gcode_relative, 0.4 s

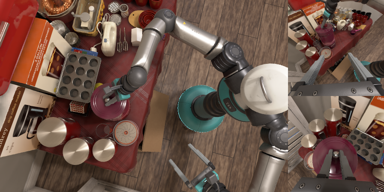R 534 -279 280, 64 -7 -77, -17 -98 -5, 22. L 382 52 368, 14 -74 -66, -99 -12 -7, 80. Camera 447 -111 1100, -7 -13 -99, -87 50 0

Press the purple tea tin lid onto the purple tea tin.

T1 G91 G1 X1.2 Y4.3 Z-3.5 A-0.6 B0.2 C-0.1 S0.0
